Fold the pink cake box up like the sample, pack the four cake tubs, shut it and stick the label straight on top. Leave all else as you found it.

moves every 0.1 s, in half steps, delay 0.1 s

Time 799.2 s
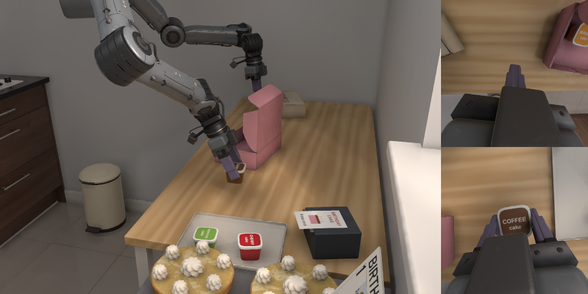C523 R511639524542590490477500403060e452543462 L538624664513599493452500412000e453559673

R476492598500508500500e506558557
R472494599500510500500e507556564
R476494600500510500500e511552568
R484494597500510500500e514550575
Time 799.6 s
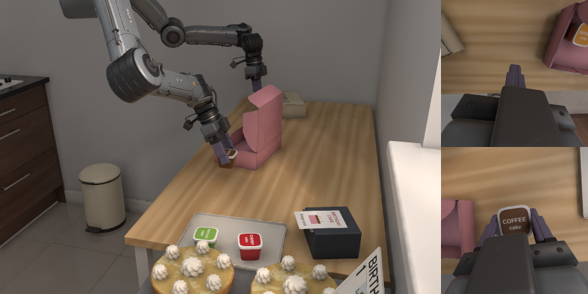C523 R505637546540591488471500404060e454555474 L538624664513599493452500412000e453559673

R495494594500510500500e515546583
R511496594500512500500
R525498594500516500500
R536500592500518500500
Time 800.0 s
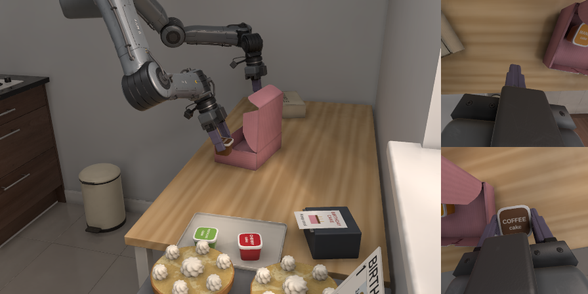C523 R504636567539591484463500407060e457565492 L538624664513599493452500412000e453559673

R544500589500516500500
R557500583500512500500
R563504571502508500500
R558518549
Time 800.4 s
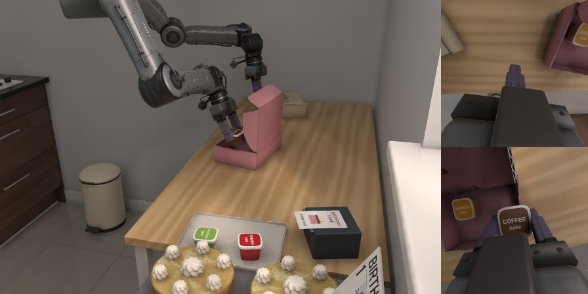C523 R514637587537591479452499412060e463570515 L538624664513599493452500412000e453559673

R549536525
R538550501
R530556490
R520552487
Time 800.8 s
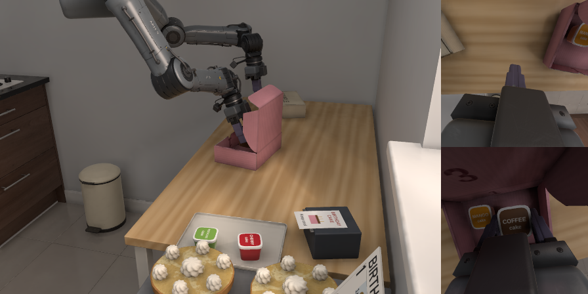C523 R525644594536591479450500413060e468568526 L538624664513599493452500412000e453559673

R513542492
R505534497
R502526498500500500511
R500514498
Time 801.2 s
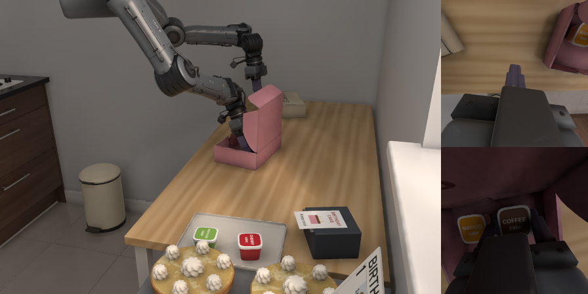C523 R528654592536591479450500413060e470568530 L538624664513599493452500412000e453559673

R500504500
hold
hold
hold
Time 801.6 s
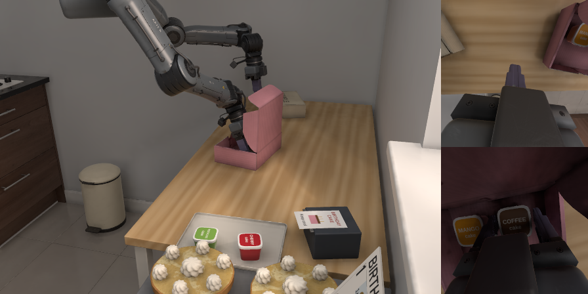C523 R528655592536591479450500413071e470567530 L538624664513599493452500412000e453559673

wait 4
R498502500
hold
hold
hold
R489468509
R476436515500500500504
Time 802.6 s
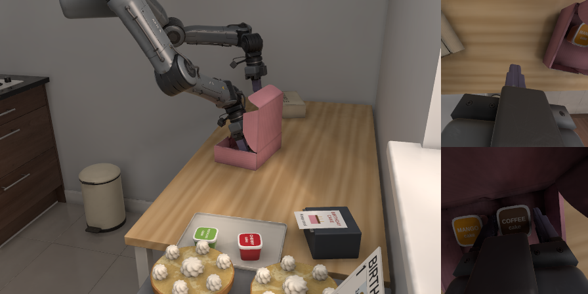C523 R528655592536591479450500413071e469568529 L538624664513599493452500412000e453559673

R468422512
R463424505500500500511
R445448488
R428478470498504500500
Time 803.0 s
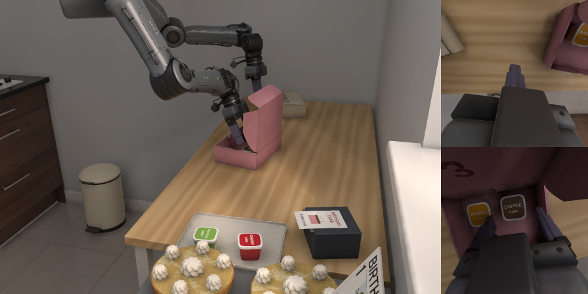C523 R522640594536591480451501413082e467569524 L538624664513599493452500412000e453559673

R430496452498512500500
R448500442500522500500
R465502434500530500500
R473502432500534500503
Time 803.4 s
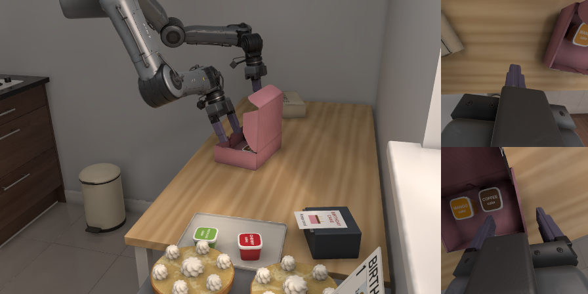C523 R508637585535591477443501418082e461571513 L538624664513599493452500412000e453559673

R478500430500536500500
R478500430498536500500
R480502426498534500500
R481502419500532500500e458498456
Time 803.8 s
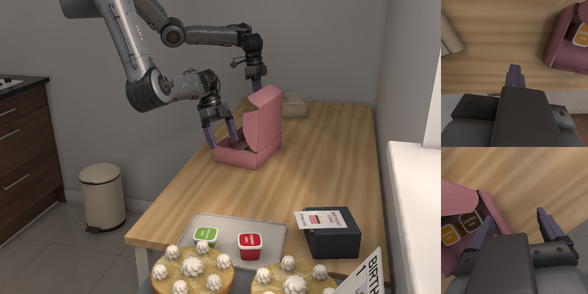C523 R502637567526591467421500438085e453571502 L538624664513599493452500412000e453559673

R484500411500530500500
R487502405500528502500
R490502400500524500500
R490502396498524500500
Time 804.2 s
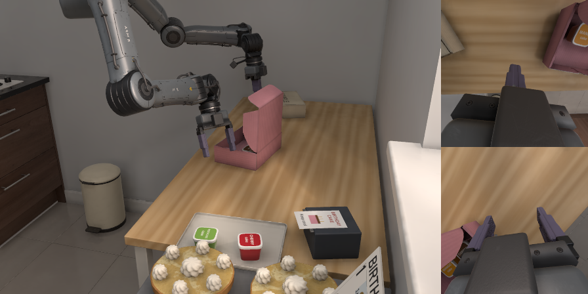C523 R499638550519591463411500455085e444570494 L538624664513599493452500412000e453559673

R491502394498524500500
R490502396500524500500
R490502396500524500500
R490502396500522500500
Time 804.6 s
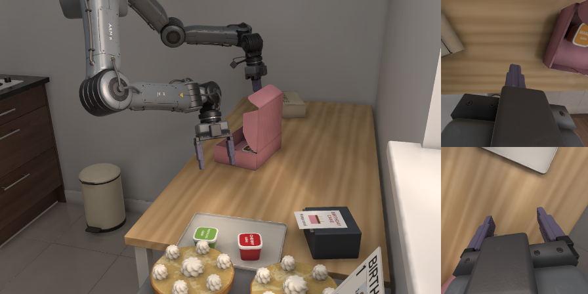C523 R497638527512591460404500472085e432566483 L538624664513599493452500412000e453559673

R492502398498522500500
R490504396498524500500
R492504396500524500500
R490502396500524500500
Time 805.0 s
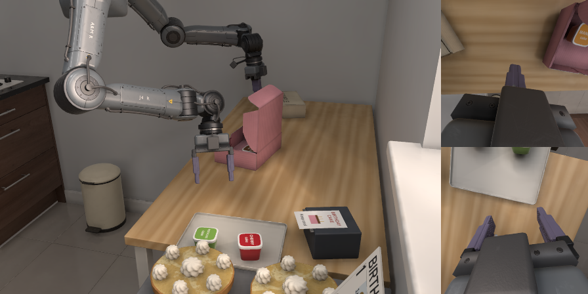C523 R495639504504591459401500490085e418564482 L538624664513599493452500412000e453559673

R492502398498524500500
R492502398498524500500
R492502398498524500500
R489502404500522500500
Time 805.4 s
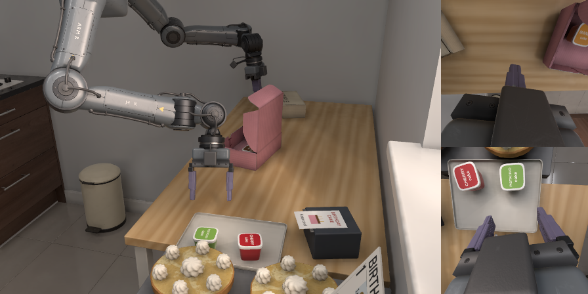C523 R493639481496591458400500509085e409566488 L538624664513599493452500412000e453559673

R494500441500512500500
hold
hold
hold
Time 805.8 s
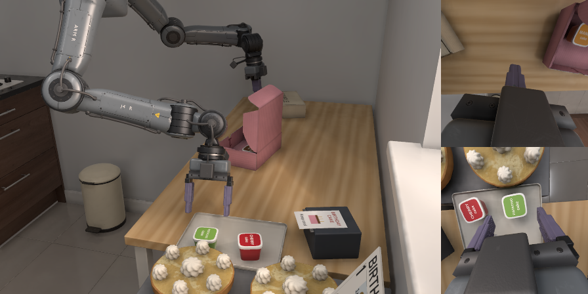C523 R491639467492591459402500519085e408568492 L538624664513599493452500412000e453559673

hold
hold
R502500500
R504500501
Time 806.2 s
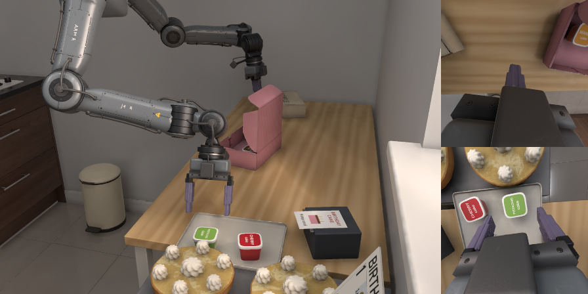C523 R491639467492591459402500519085e408568492 L538624664513599493452500412000e453559673

hold
hold
hold
R494526487500500500497
R488552474498498500496
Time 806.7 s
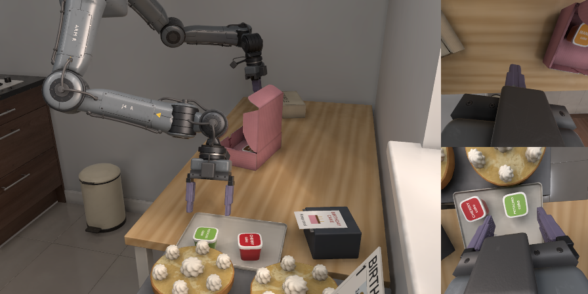C523 R492639467492591459402500518085e408568492 L538624664513599493452500412000e453559673

R488558472e504500499
R493550475e508502499
R497540479e510504503
R498532488502500498497e510504503
